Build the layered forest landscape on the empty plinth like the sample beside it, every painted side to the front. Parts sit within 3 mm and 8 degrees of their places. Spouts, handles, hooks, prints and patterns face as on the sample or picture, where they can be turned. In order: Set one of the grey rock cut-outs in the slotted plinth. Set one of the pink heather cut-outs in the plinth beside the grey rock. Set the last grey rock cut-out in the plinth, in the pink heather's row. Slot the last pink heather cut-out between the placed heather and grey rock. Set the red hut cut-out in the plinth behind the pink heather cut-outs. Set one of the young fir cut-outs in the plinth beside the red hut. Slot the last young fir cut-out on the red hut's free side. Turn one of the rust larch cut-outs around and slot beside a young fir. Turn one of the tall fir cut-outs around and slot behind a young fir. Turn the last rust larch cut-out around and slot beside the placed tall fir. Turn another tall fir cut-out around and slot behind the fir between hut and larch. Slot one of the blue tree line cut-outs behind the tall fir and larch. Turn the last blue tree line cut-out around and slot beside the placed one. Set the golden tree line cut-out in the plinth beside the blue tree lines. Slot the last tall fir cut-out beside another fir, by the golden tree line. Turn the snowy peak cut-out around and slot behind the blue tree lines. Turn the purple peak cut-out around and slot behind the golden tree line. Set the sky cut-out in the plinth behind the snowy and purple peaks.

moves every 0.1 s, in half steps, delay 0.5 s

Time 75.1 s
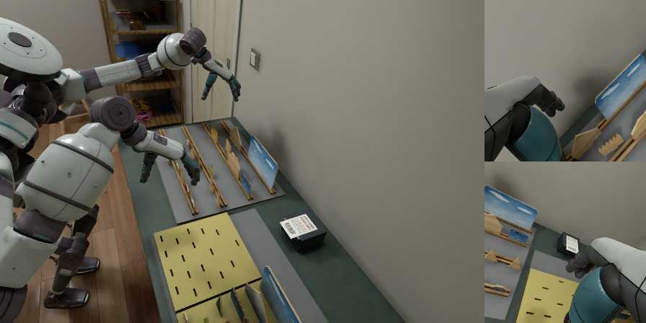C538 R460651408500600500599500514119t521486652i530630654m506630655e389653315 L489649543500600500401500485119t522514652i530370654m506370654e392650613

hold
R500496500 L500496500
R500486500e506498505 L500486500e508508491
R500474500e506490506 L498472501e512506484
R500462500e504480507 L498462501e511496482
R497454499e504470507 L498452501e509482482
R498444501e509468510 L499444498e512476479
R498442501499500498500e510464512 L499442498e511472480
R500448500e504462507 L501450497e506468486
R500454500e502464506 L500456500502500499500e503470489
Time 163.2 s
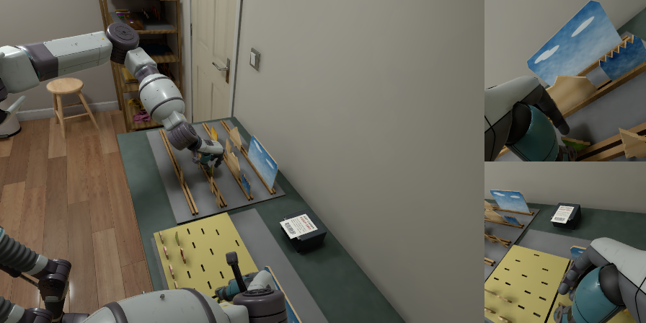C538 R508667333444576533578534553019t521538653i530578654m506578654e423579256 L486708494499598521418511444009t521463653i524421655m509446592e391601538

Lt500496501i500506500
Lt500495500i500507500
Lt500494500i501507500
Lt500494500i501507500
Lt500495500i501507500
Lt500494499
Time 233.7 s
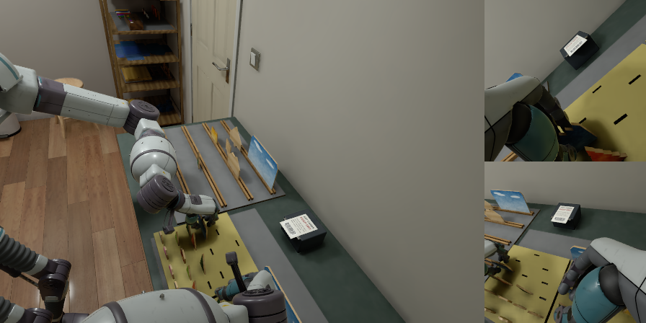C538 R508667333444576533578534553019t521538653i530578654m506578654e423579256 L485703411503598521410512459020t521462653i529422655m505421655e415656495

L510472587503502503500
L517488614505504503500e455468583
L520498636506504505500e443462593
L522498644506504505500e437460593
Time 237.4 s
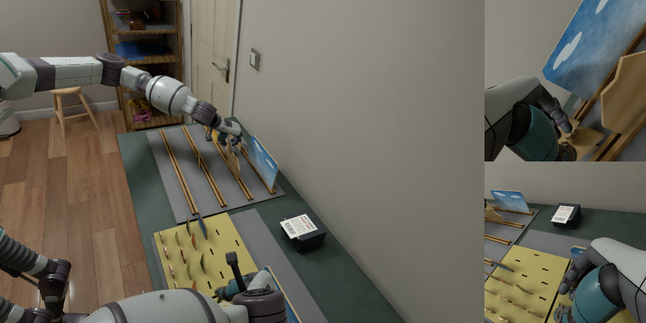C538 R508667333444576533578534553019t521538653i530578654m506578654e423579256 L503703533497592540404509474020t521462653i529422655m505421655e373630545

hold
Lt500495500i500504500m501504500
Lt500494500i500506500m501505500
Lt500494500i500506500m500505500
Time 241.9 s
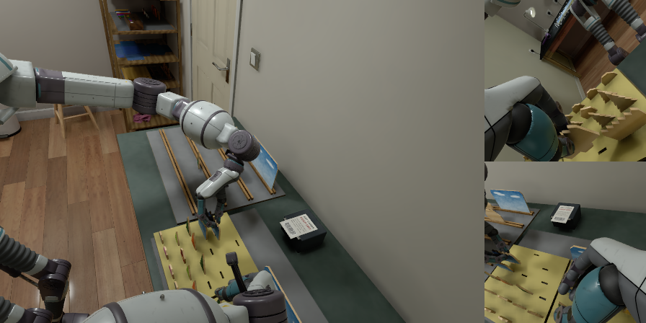C538 R508667333444576533577534553019t521538653i530578654m506578654e423578256 L494685397512591461587509548000t521453653i530434655m506431654e426632495

hold
hold
hold
L500504500500496500500
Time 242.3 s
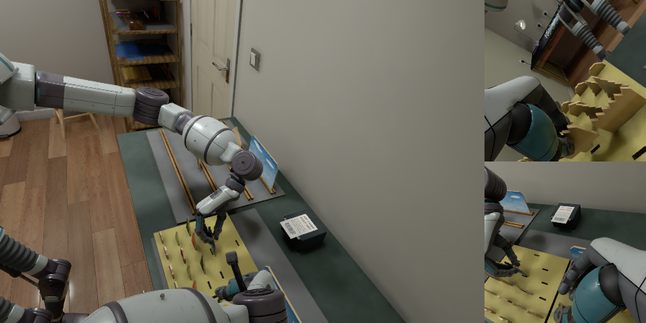C538 R508667333444576533577535553019t521538653i530578654m506578654e423579256 L493697393508592461591509540000t521453653i530434655m506431654e428637487

L500506500500492500500
L500506500498492501500
L500504500498492501500
Lt503483494
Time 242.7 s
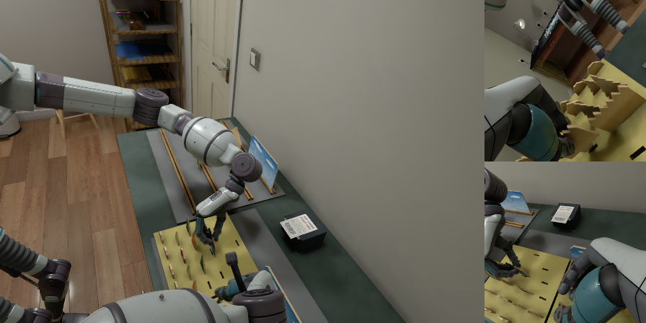C538 R508667333444576533578534553019t521538653i530578654m506578654e423579256 L493698393509592461591509541000t521453653i530434655m506431654e428638487

hold
hold
hold
L500502500
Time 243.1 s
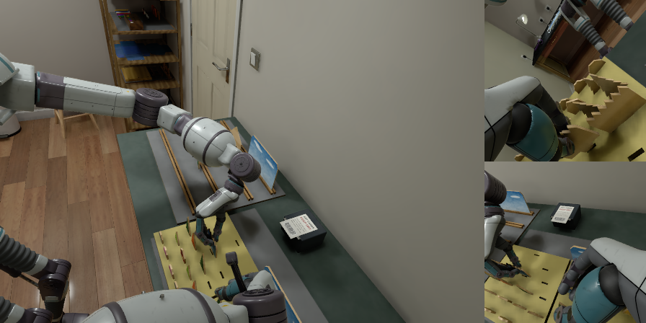C538 R508667333444576533578534553019t521538653i530578654m506578654e423579256 L494699393510591461589509545000t521453653i530434655m506431654e427638488

L500506500498502501500
L500512500
L500516500
L500518500
L500518500
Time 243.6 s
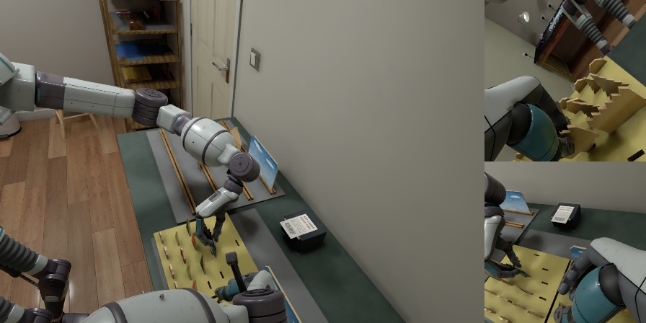C538 R508667333444576533578534553019t521538653i530578654m506578654e423579256 L493699393511591461588509546000t522453653i530433655m506431654e426639489

L500512500
L500504500
hold
hold
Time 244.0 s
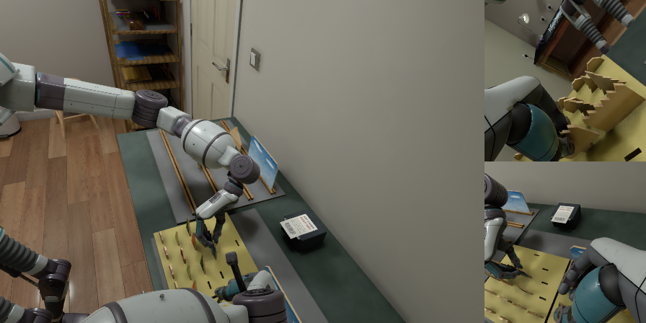C538 R508667333444576533578534553019t521538653i530578654m506578654e423579256 L493701393510591460589510545000t522453653i530433655m506431654e426640488

Lt502491498i499506498m500503499
Lt500499500i500500501m500501500
Lt500501500i500499500m500499500
hold
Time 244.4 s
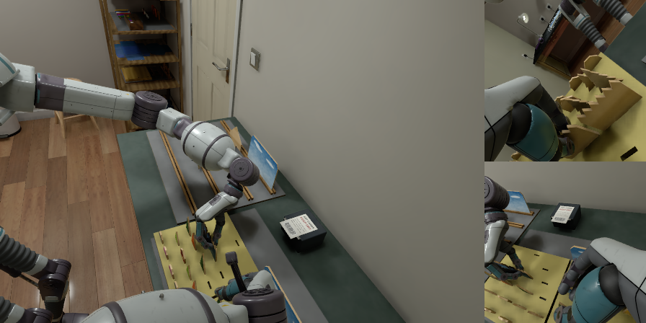C538 R508667333444576533578534553019t521538653i530578654m506578654e423579256 L493703393510591460589510545000t522453653i530433655m506431654e426641488

Lt500500499i500499499m500499499
Lt500501500m500498500
Lt500505500i500495500m500495500
Lt500509499i500490499m500492500
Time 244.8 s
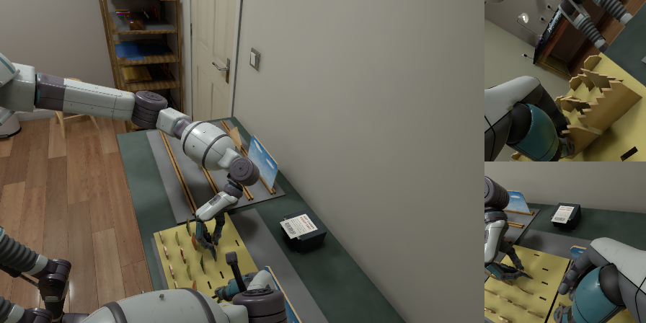C538 R508667333444576533578534553019t521538653i530578654m506578654e423579256 L493703393510591460589510545002t521454654i530432656m506431655e426641488

Lt500507500i500491500
Lt500503500i500495500m500497500
hold
hold
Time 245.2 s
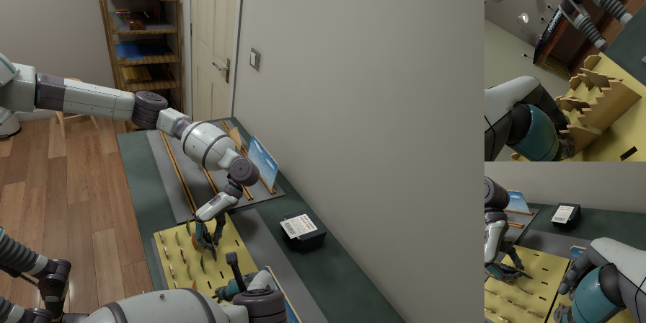C538 R508667333444576533577534553019t521538653i530578654m506578654e423579256 L493703393510591460589510545005t521455653i530431655m506428654e426642488

L500496500
L500490500
L501472502
L499450504500498500500e501472516
L498438515502492499500
L494442535502480499500
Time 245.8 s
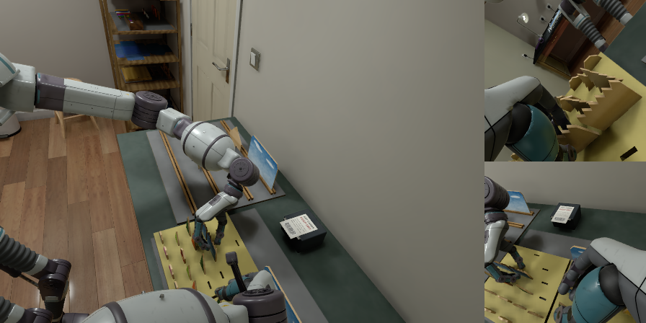C538 R508667333444576533578534553019t521538653i530578654m506578654e423579256 L493703393510591460589510545020t521462653i530422655m506422654e426642488

L492462568503464501500
L490480602501448504500e428488617
L489494627501436504500e405488632
L487498640501428504500e389484635
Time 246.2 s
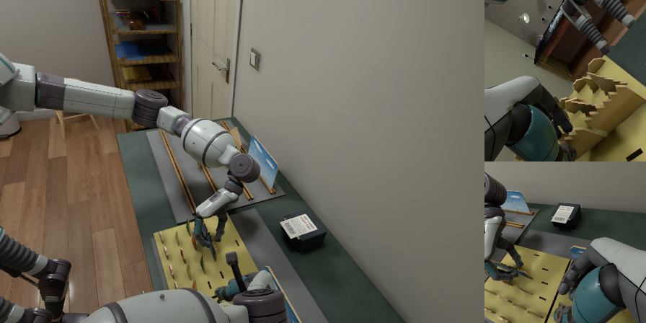C538 R508667333444576533577534553019t521538653i530578654m506578654e423579256 L493698393510591460588510546020t521462653i530422655m506422654e426639489

L486500643501424504500e382482625
L488498642502424506500e380474613
L488500642502424506500e382470600
L490500643500424506500e384466586
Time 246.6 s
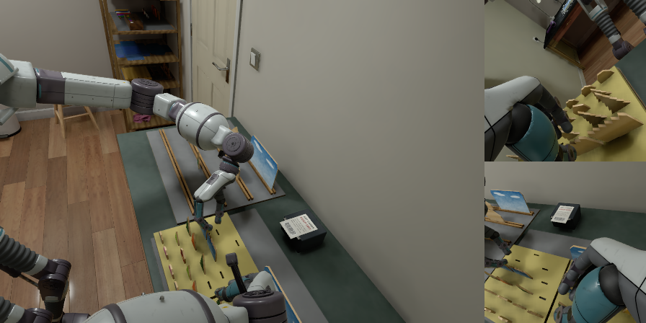C538 R508667333444576533578534553019t521538653i530578654m506578654e423579256 L493690405518592466575509565020t521462653i530422655m506422654e418635505

L490500643499424504500e387460575
L492498643499424504500
L490500642499424504500
L492500641497424505500
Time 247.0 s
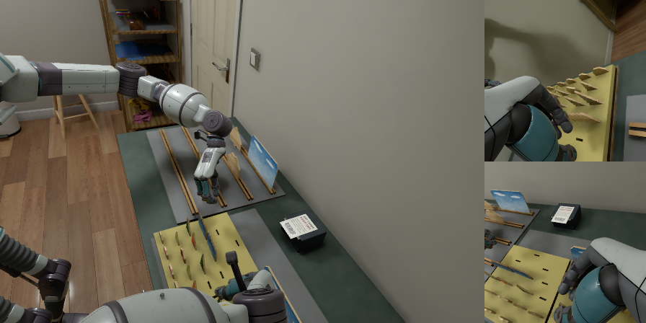C538 R508667333444576533578534553019t521538653i530578654m506578654e423579256 L491689434530593481533509594020t521462653i530422655m506422654e395630531

L494500640497424505500
L494502642497424505500e429468526
L494500642497424503500
L495498644497424503500
